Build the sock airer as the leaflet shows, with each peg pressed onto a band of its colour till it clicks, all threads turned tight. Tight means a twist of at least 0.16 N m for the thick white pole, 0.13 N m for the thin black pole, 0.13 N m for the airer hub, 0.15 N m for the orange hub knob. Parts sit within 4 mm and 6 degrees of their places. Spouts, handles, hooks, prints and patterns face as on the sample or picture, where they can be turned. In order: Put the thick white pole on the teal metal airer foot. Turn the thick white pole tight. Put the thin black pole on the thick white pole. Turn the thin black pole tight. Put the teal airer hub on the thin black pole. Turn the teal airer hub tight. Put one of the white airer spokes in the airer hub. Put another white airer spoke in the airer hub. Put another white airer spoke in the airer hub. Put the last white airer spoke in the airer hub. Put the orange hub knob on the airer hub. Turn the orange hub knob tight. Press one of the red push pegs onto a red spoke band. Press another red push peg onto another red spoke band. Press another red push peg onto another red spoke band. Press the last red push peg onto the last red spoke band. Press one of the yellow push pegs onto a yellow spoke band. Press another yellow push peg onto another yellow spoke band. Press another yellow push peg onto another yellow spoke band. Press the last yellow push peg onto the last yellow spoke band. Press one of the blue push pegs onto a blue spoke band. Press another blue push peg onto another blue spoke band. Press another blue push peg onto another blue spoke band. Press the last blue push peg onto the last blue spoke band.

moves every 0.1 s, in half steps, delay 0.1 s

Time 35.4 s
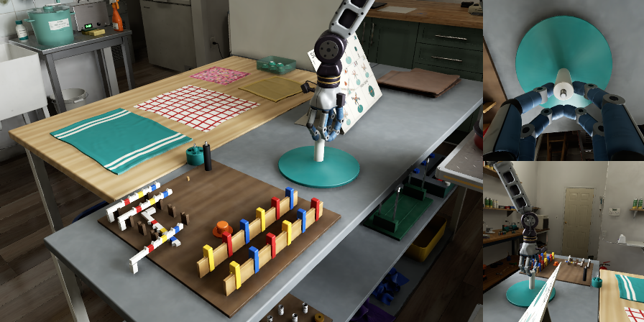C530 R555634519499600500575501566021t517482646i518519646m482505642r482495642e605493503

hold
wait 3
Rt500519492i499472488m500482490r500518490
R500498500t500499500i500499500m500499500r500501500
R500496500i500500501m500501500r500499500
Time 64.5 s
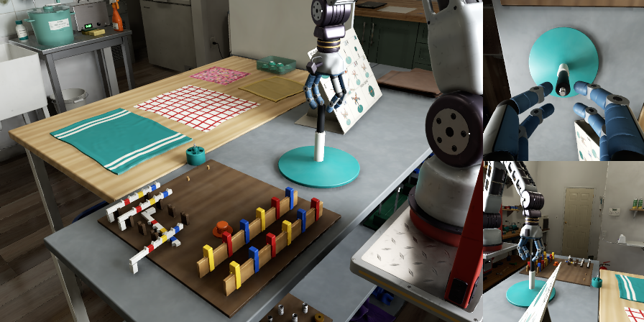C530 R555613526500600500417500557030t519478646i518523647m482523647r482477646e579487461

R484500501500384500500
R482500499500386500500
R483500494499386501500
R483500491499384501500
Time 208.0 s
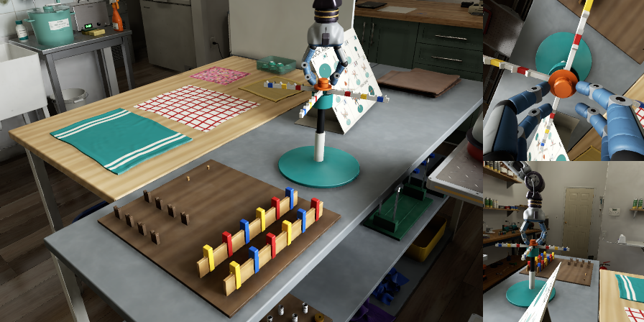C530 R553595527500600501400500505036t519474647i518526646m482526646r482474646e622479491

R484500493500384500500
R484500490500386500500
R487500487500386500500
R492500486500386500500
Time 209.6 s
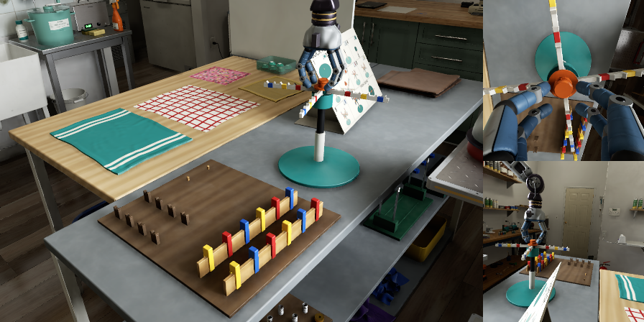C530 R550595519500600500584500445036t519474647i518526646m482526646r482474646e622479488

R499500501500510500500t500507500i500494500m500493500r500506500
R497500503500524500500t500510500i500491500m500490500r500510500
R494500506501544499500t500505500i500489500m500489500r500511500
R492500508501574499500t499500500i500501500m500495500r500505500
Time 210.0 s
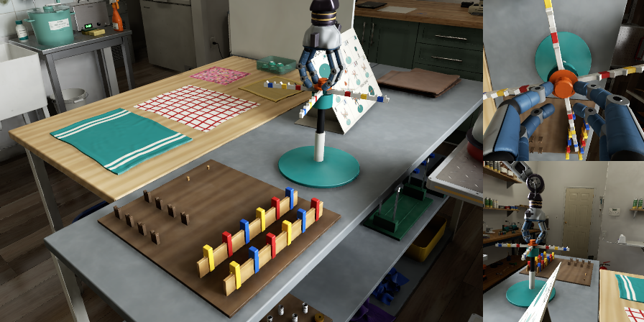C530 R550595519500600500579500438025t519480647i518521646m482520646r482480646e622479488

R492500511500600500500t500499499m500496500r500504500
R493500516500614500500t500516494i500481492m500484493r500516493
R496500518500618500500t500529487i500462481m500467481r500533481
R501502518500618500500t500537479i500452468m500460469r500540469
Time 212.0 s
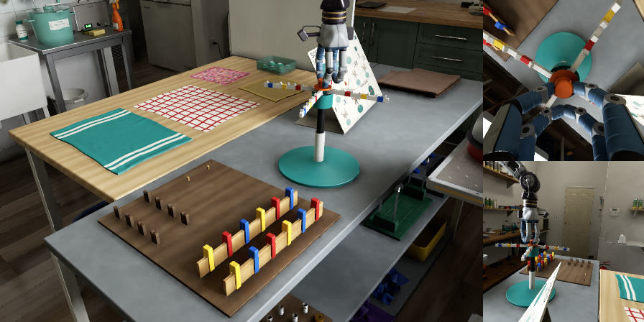C530 R557595522500600501499499600021t518483646i518519646m482505642r482495642e626478488

R493500484500616500500
R489500486499616499500
R487500490499618499500
R484500493500618500500
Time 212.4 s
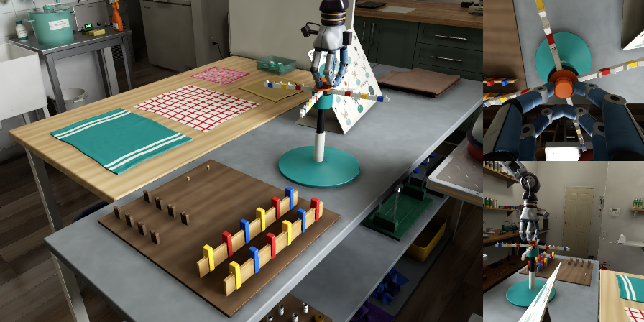C530 R555595519500600500574500567021t518483646i518519646m482505642r482495642e626478487

R484500496501614499500
R487500499501594499500
R489500500500570500500
R494500500500538500500
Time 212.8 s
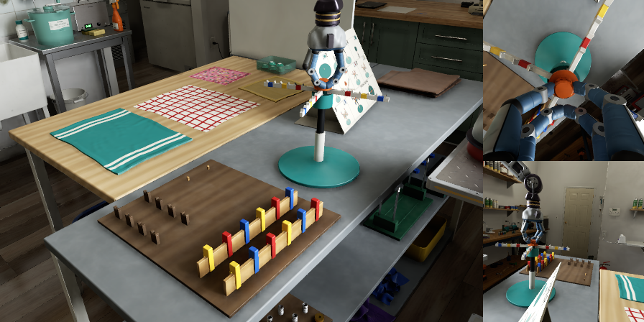C530 R552595518500600500600500495021t518483646i518519646m482505642r482495642e623478488

R499500501500514500500
hold
hold
R501500499500496500500t500519492i500473489m500481490r500518490
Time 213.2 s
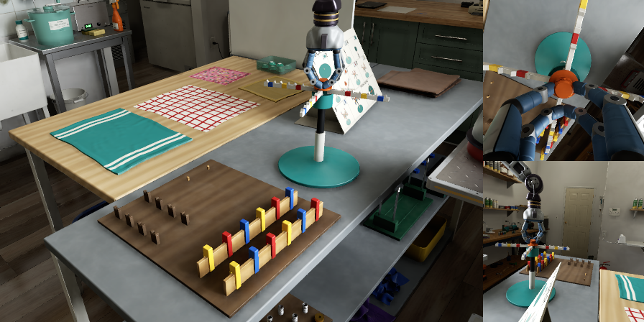C530 R551595518500600500598500478021t518483646i518519646m482505642r482495642e623479488

R501500499500494500500t500501500i500499500m500499500r500501500
R501500499500492500500t500499500i500500501m500501500r500499500
R503500500500492500500i500500499
R503500500500492500500t500500499i500500499m500500499r500500499
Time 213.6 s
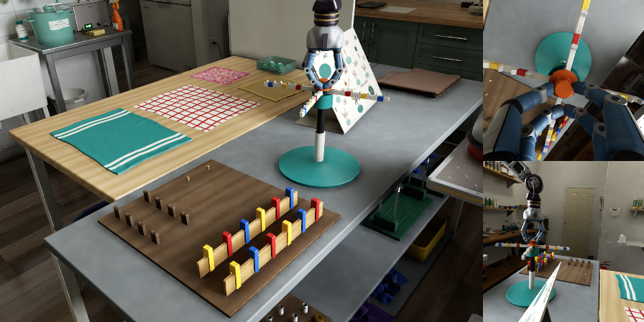C530 R552595518500600500598500482024t518481647i518521647m482506643r482493643e623479488

R503500500500490500500t500500499i500500499
R503500500500472500500t500497499i500504500m500504500r500496500
R508500500499448501500t500493499i500509500m500514502r500486502
R513500501499422501500t500493500i500507500m500516503r500485503
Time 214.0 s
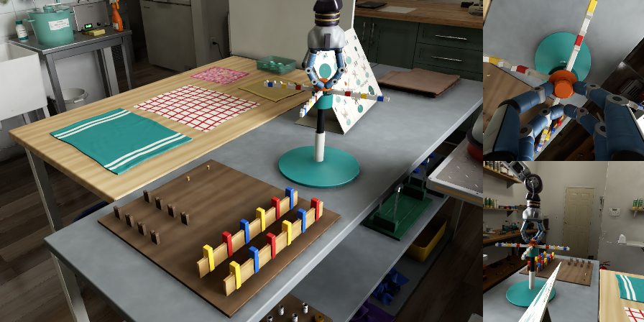C530 R552595518500600500600500493028t518479646i518522646m482508642r482492642e623478488

R516500504500404500500t500497500i500503500m500513503r500487503
R513500507500394500500m500508502r500492502
R513500510499392501500i500498500
R510500513499392501500t500501501
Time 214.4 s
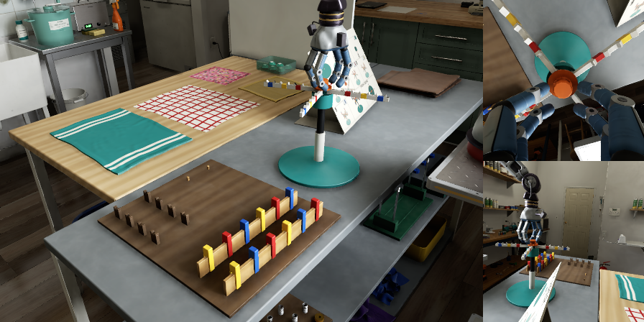C530 R555595519500600500584500555039t518473646i518528646m482523646r482477646e625478487

R508500514500392500500r500499501
R504500516500392500500
R503500517500392500500
R500500517499392501500
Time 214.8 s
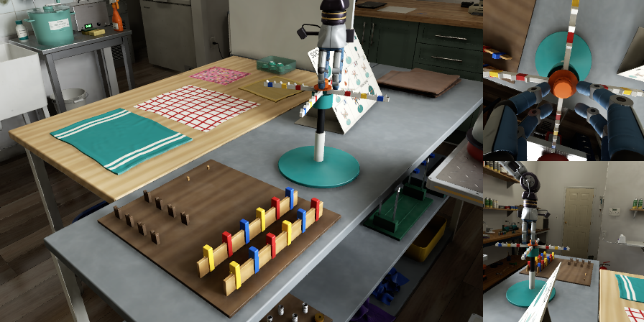C530 R557595521500600500521500598037t518474647i518526646m482525646r482474647e626478488

R496500516499392501500
R491500514500392500500
R490500513500392500500
R489500511500392500500
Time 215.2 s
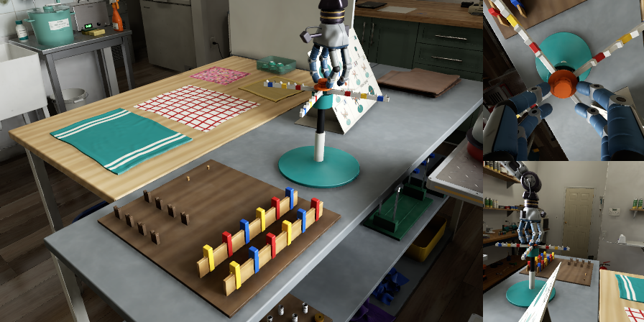C530 R556595525500600500446500584037t518474647i518526646m482525646r482474647e625478490

R487500510499394501500
R487500504499410501500
R490500501500432500500
R494500500500462500500
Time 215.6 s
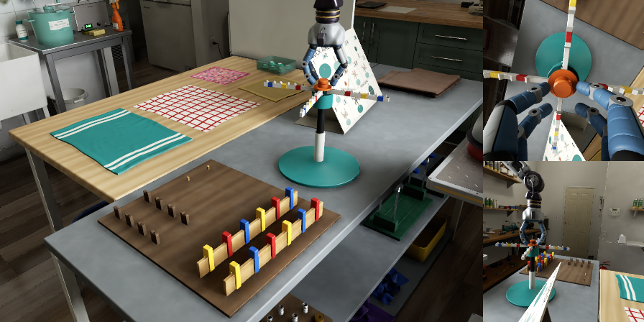C530 R553595527500600500402500520037t518474647i518526646m482525646r482474647e622479491

hold
hold
hold
R501500501500504500500t500504500i500498501m500497501r500504500
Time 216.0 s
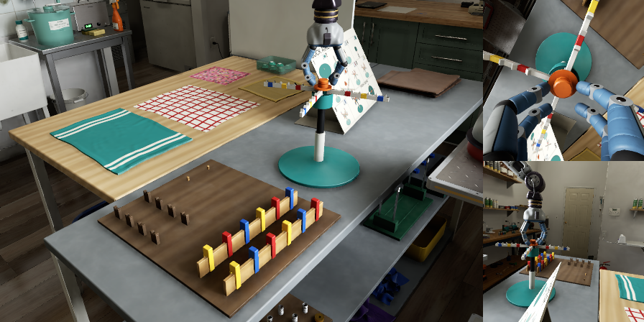C530 R553595527500600500400500509037t518474647i518526646m482525646r482474647e622479491

R503500500500508500500t500508500i500494501m500494501r500508500
R503500500500518500500t500510500i500491500m500491500r500510500
R504500499500530500500t500506500i500489500m500494500r500506500
R507500499501552499500t500500499i500498500m500494500r500506500
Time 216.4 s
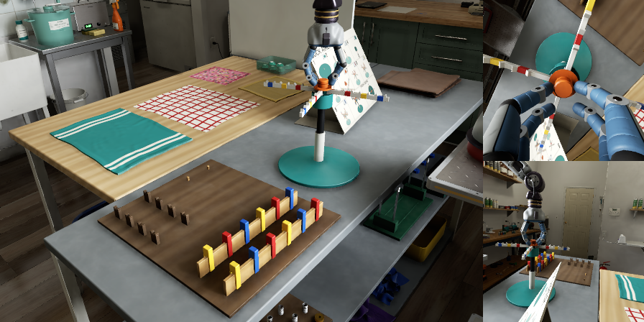C530 R553595527500600500401500516026t518480647i518522647m482520647r482481647e622479491

R510500496501572499500t500503499i500498499m500497500r500502500
R510500493500582500500t501517494i500480492m500482492r500519492
R511500492500584500500t501529486i500462479m500466479r500534479
R508500492500586500500t500537478i500452467m500459469r500541469
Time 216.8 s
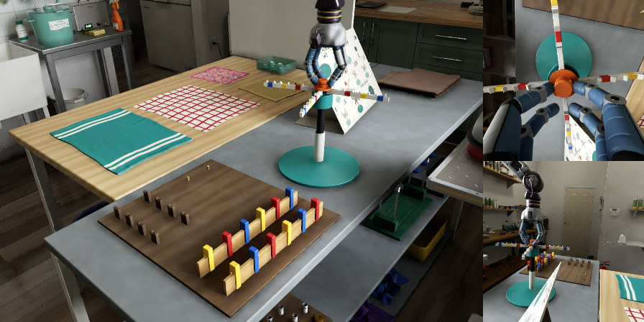C530 R555595526500600500419500559023t518481647i518520647m482512646r482489646e624479490

R507500490500586500500t500535479i500453468m500467476r500533475
R504498490500584500500t500535479i500452468
R503498489501584499500
R500498489501586499500
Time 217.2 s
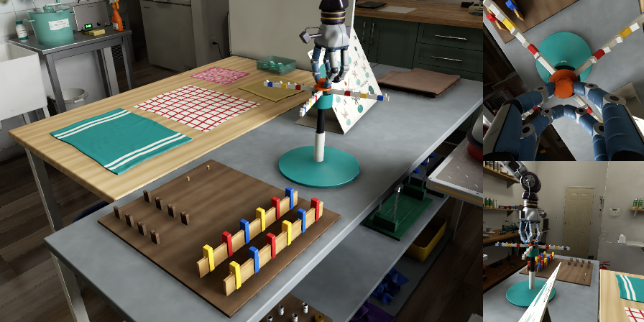C530 R557595524500600500468500595020t518483646i518519646m482505641r482496642e625478489

R499498487501584501500
R499498490501572501500
R499498493500560500500
R497498494500548500500
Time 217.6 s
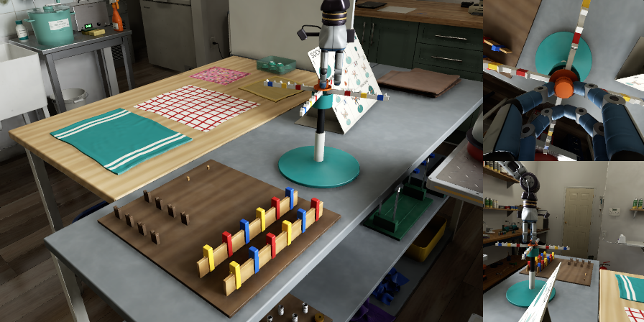C530 R557595521500600500525500597020t518483646i518519646m482505641r482496642e626478488

R496498496500540500500
R497498497500536500500
R497498497500534500500
R499498499501526501500
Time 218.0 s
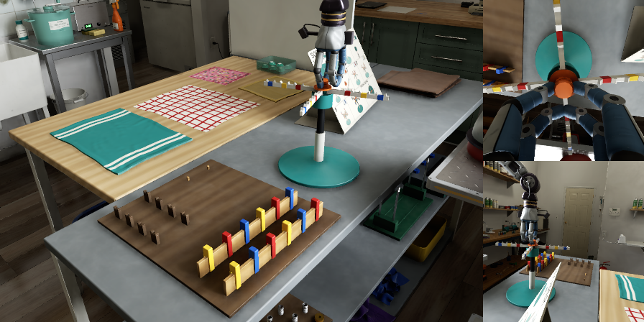C530 R556595520500600500554500584020t518483646i518519646m482505641r482496642e626478488

R499498499501518501500
R500498500500514500500
R499498501500512500500
R499498501501512499500
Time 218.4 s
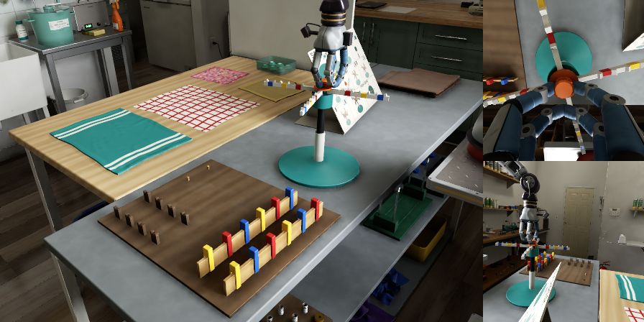C530 R556595519500600500566500575020t518483646i518519646m482505641r482496642e626478487

R500498500501512499500
R500498500500510500500
R500498500500510500500
R499498501500512500500
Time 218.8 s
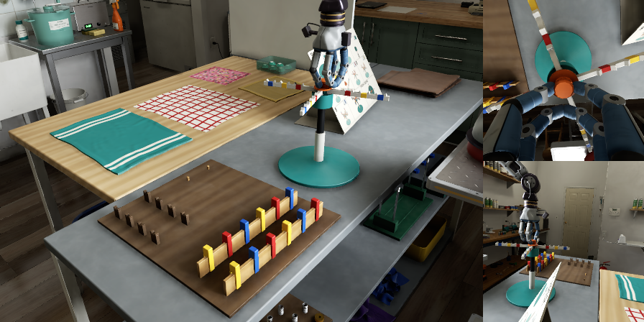C530 R556595519500600500572500569020t518483646i518519646m482505641r482496642e625478487

R499498501501512501500
R500498500501512501500
R500498500500514500500
R497498500500522500500
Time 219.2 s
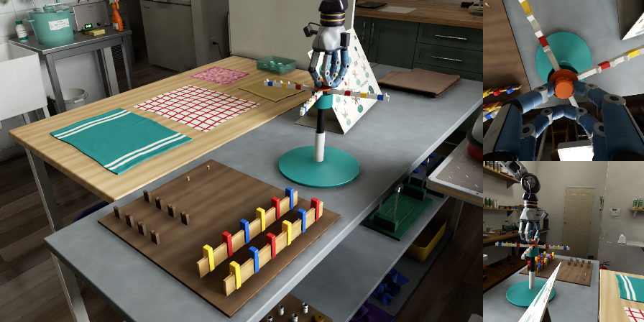C530 R555595519500600500578500563020t518483646i518519646m482505641r482496642e625478487

R497498500500530500500
R496498499501534499500
R501500501500490500500
hold
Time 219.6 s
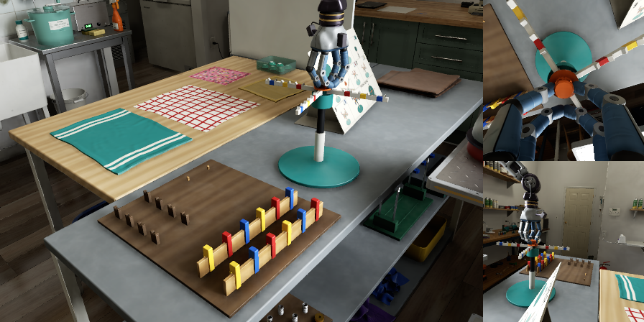C530 R554595518500600500589500547020t518483646i518519646m482505641r482496642e625478487

hold
hold
hold
R497498500500516500500
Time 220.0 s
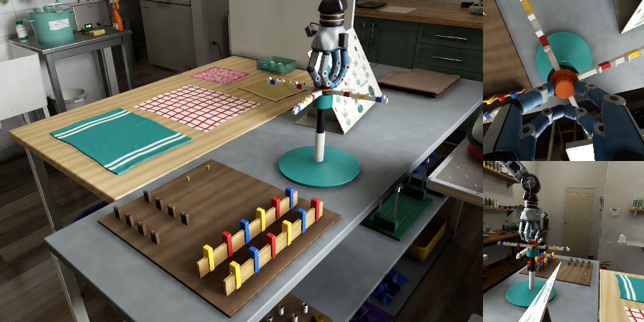C530 R555595518500600500583500556020t519483646i518519646m482505641r482496642e625478487

R496498499500532500500
R494498497500538500500
R496500499500538500500
R494500500501540499500
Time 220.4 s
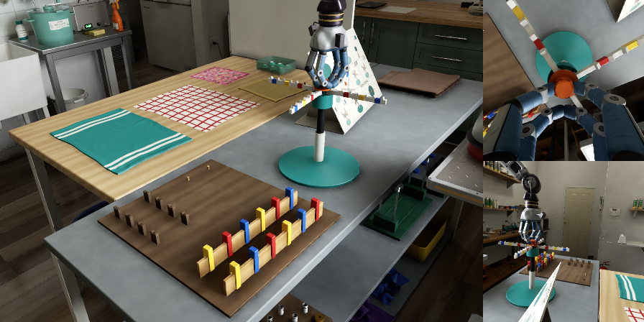C530 R554595518500600500593501537020t517483646i518519646m482505641r482496642e625478487

R500500500500490500500
R503500500
hold
Rt500534480i501452467
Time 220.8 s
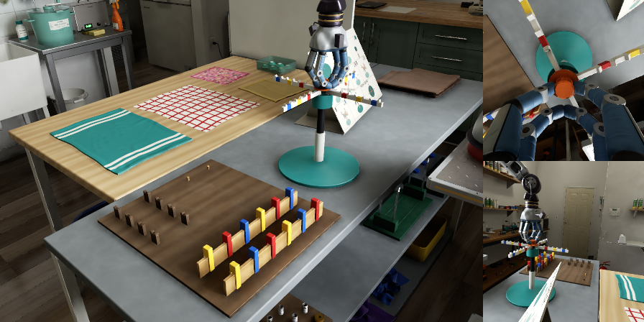C530 R554595518500600499592501538020t519484646i518519646m482505641r482496642e624478488

hold
R501498501500494500500
R504498501500480500500
R506498503500466500500
R506498503500462500500
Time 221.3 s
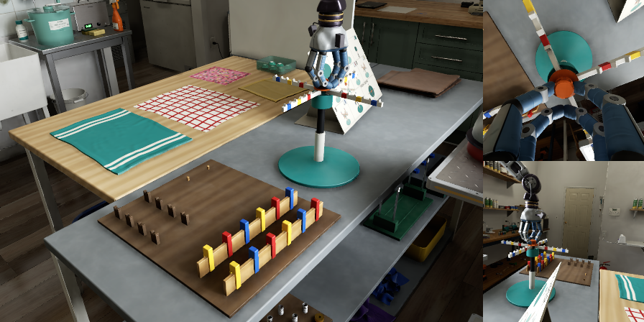C530 R554596518500600499590500544020t519484646i518519646m482505641r482496642e625478488

R504498504500462500500
R504498504501462501500
R504498504501460501500i501452467
R504498504500460500500i501452467
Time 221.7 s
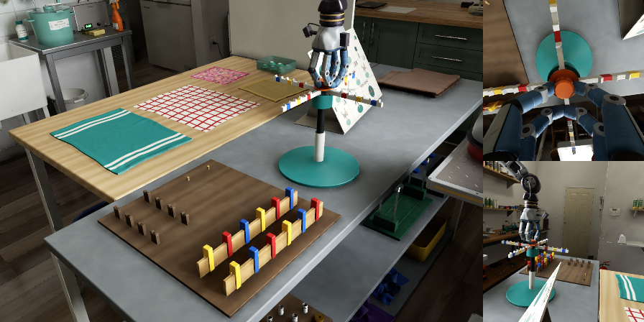C530 R555595519500600500575500567020t519483646i518519646m482505641r482496642e625478488

R504498504500462500500i501452467
R504498504499462501500i502452467
R504498504499468501500i502452467
R501498504500482500500i502452467
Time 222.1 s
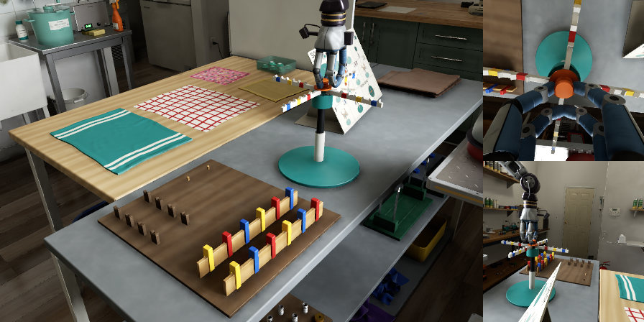C530 R556595520500600499553501585020t519483646i518519646m482505641r482496642e626478488

Ri502452467
Ri502452467
Ri502452467
Ri502452467
Rt499530485i502457474m500471481r500529480
R500498500500498500500t500513495i501480492m500487493r500513493
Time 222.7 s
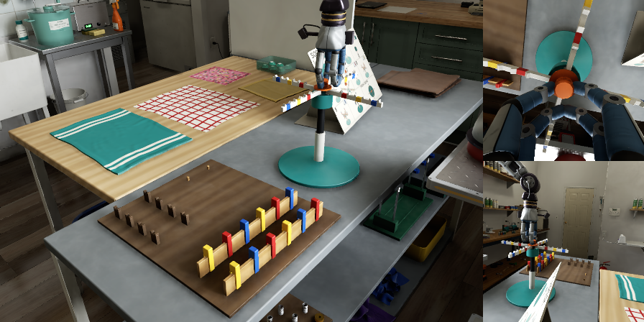C530 R557595520500600499546500589020t519483646i518519646m482505641r482496642e626478488

R500498500500494500500t501500500i500499500m500499500r500501500
R500500500500492500500t501500500i500501500m500500499r500499500
R501500501500492500500t500500499m500500499
R501500501500492500500t499500499m500500499r500500499
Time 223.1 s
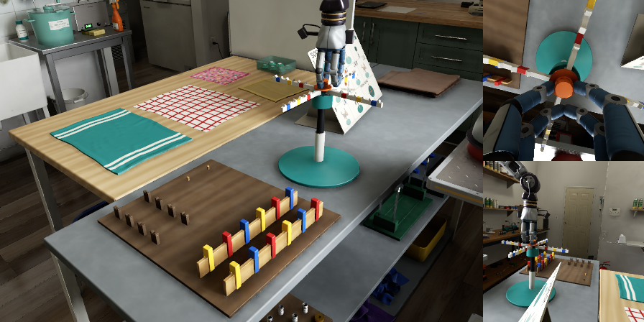C530 R557595520500600499542500591025t520481647i518521647m482507642r482493643e626478488

R501500501500492500500t499498500i500501500m500501500r500499500
R501500504500476500500t499495499i500505499m500508501r500492501
R501500507500454500500t500491500i500508499m500514503r500485503
R503500511500430503500t500494500i500505500m500515504r500485503
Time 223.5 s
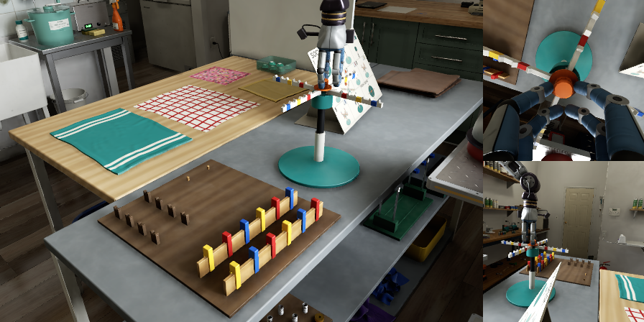C530 R557595521501600500529500596031t518477646i518524646m482511643r482489643e626478488

R501500516500414503500t500498500i500502500m500511503r500489502
R499498516500406500500i500498501m500506502r500494502
R494500514500404500500t500501500i500498500m500503501r500496501
R494498511500414500500
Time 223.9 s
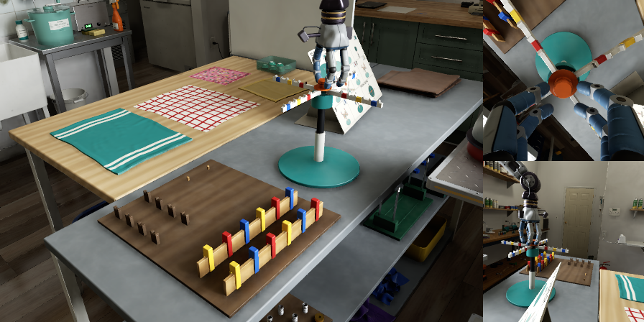C530 R557595524500600500468500595038t519473646i518527647m482524646r482476646e626478489

R494498511500430500500m500501500
R496500507500458500500m500501500
R499502501500484500500
hold
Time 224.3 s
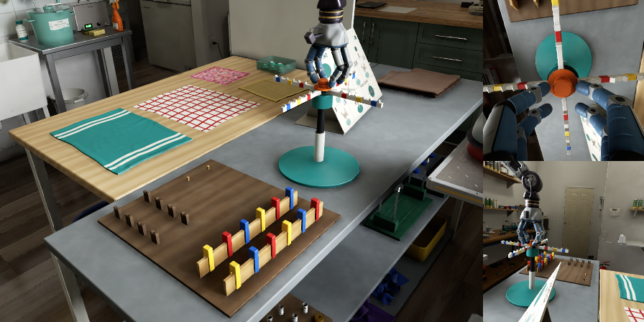C530 R556595526500600500432500573037t519474646i518526646m482525647r482474646e624478490

hold
R500500500500502500500i500499500m500499500r500501500
R501500499500508500500t500504500i500496500m500495500r500504500
R503500497500518500500t500507500i500492500m500492500r500508500
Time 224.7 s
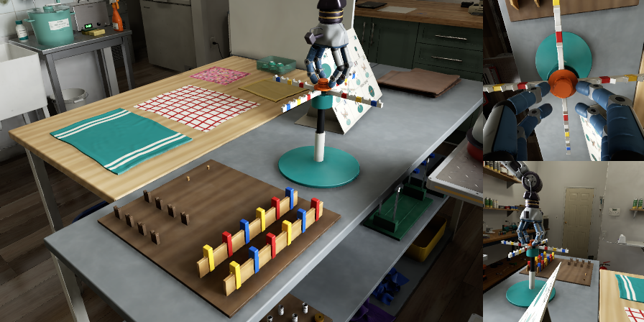C530 R556595525500600500432500574036t519474646i518526646m482525647r482475646e624478490

R503500497500530500500t500510500i500490500m500490500r500510500
R503500494500548500500t500510500i500490500m500495500r500510500
R504500490500566500500t500499500i500501500m500495500r500505500
R503500489500574500500t500502499i500496498m500498499r500501499
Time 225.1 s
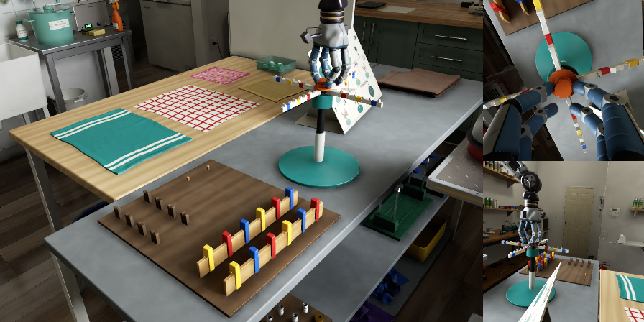C530 R557595524500600500455500589024t518481647i518520648m482516647r482485647e625478489

R503500489500576500500t500515494i500477491m500481492r500517492
R503500489500576500500t500529486i500461478m500465479r500533479
R500498489500574500500t500536479i500452467m500459470r500540470
R499498490501566499500m500467475r500533476
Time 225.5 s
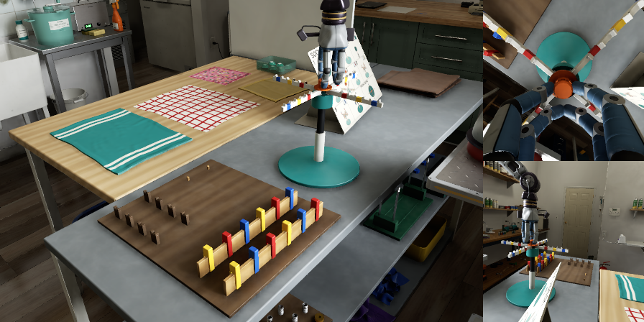C530 R557595522500600500508500600021t518482646i518518646m482505642r482495642e626478488

R499496493501558499500i500452467m500467475r500533476
R499496493500548500500
R497496494500540500500
R499496496501536501500
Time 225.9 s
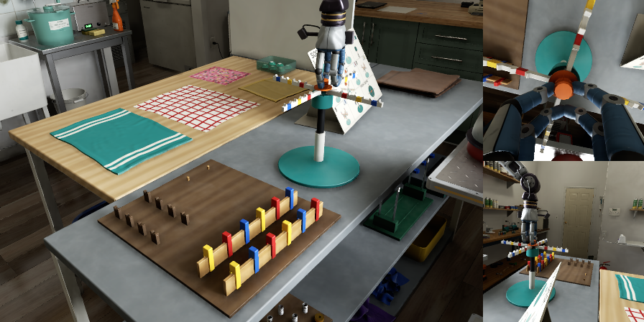C530 R556596520500600500546500589020t518483646i518518646m482504642r482495641e625478488

R499496496501534501500
R499496496500526500500
R499496499500518500500
R500496500501514501500
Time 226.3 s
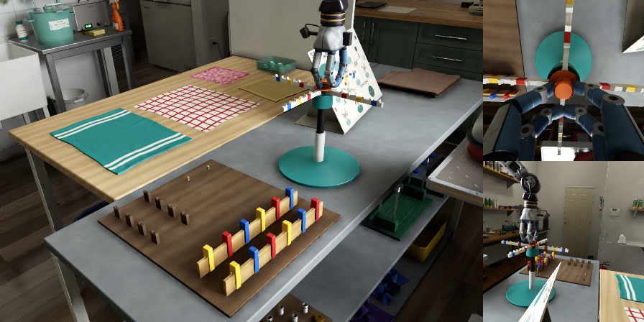C530 R556596519501600500564500577020t518483646i518518646m482504642r482495641e625478488

R501496499501512501500
R500500500500496500500
hold
hold
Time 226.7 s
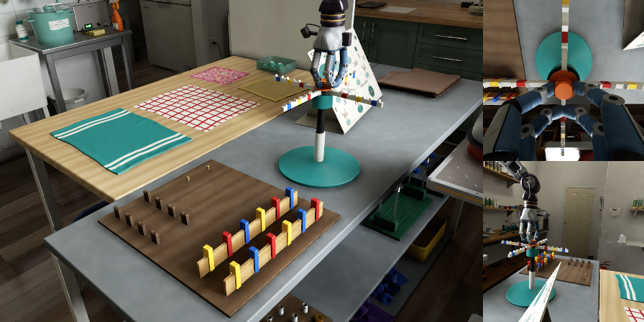C530 R556596519500600500565500576020t518483646i518518646m482504642r482495641e625478488

hold
hold
R499498499500516500500
R497498497500532500500
R496498496500538500500
